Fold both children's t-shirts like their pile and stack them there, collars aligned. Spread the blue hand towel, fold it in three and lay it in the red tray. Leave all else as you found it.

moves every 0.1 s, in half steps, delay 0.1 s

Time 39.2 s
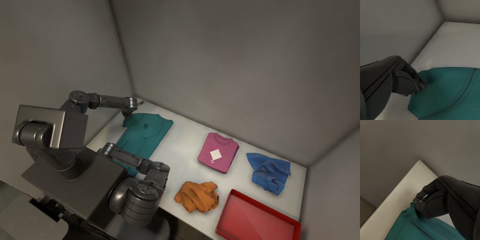C552 R383762378500600500413500549000t513542601i519548606m502547605r490541603l477543592e472715336 L411757461505600495574493433000t510444594i516464601m503458603r489459603l477457592e372672410

Lt499518510i502494501
hold
Lt498517507i502496501
Lt498514505
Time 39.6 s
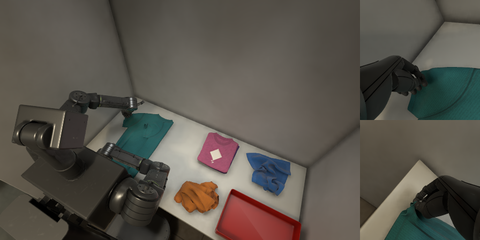C552 R383762378500600500413500549000t513542601i519548606m502547605r490541603l477543592e472715336 L411756461505600495574493433000t512449600i520459602m503458603r489458603l477456592e372672410

Lt497512505i501499501m500499501
Li501499501
hold
Lt497510503m500499501
hold
Li501499501
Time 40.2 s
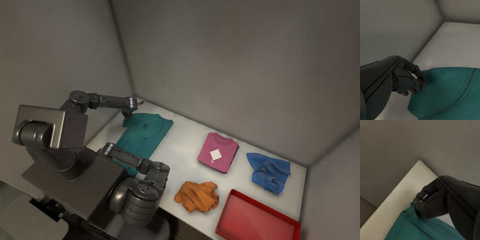C552 R383762378500600500413500549000t513542601i519548606m502547605r490541603l477543592e472715336 L411757461505600495574493433000t512451601i521459602m503459603r489458603l477456592e372672410

hold
Lt496508503
hold
Lt496509503
Lt496510502
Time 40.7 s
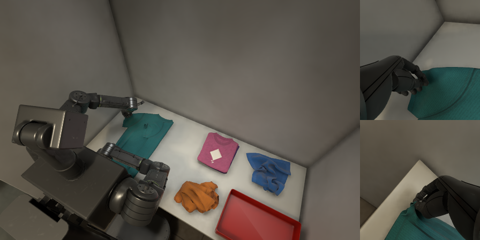C552 R383762378500600500413500549000t513542601i519548606m502547605r490541603l477543592e472715336 L411757461505600495574493433000t512452602i521459603m503459603r489458603l477456592e372672410

hold
Lt496510503
Lt496507502i501500500m500499500
hold
Lt496507502
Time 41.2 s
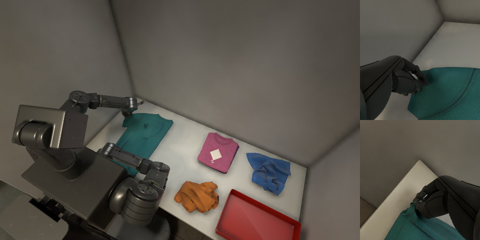C552 R383762378500600500413500549000t513542601i519548606m502547605r490541603l477543592e472715336 L411757461505600495574493433000t513453601i522460602m503460603r489458603l477456592e372672410

Lm500498501
hold
hold
Li500499500
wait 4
L499498498i500501500e508494502
L496498498501498502500t496508503m500497501r500499500l500499500e508498502
L494498499504498502500t496515505i500495501m500492502r500494500l500495500e506498501
L492500498505496504500i500493501m500493502r500496500l500496500
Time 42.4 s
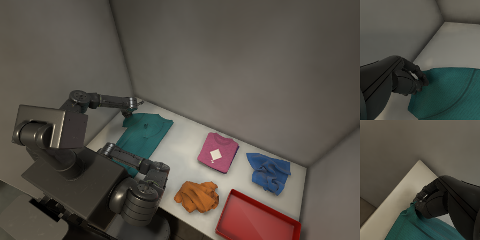C552 R383762378500600500413500549000t513542601i519548606m502547605r490541603l477543592e472715336 L410756461505600496574494433000t513453601i522460602m503460603r489458603l477456592e372672410

L490500499505498504500t495519505i500488501m500488502r500491500l500494500
L487500499503498505500t496514504i502492501m500494502r500498500l500498500
L487502499503498505500t497516503i501492501m500489502r500494500l500494500
L490502499503496505500t499504500i500501500m500500501r500501500l500499500
